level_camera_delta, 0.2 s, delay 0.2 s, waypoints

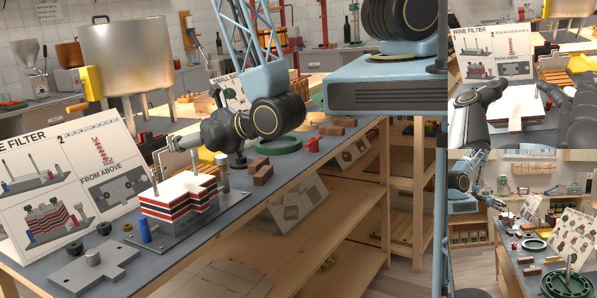R -119 266 920, -71 31 63, 68 12 72, 57, tips 0 -41 175, 30 117 163, 0 39 178, -30 121 160. Base. Camera 472, -4 30 95, 99 13 0

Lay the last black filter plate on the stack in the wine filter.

R475481554485507500501t500500500i500507494m500500500r500502498 B500500501
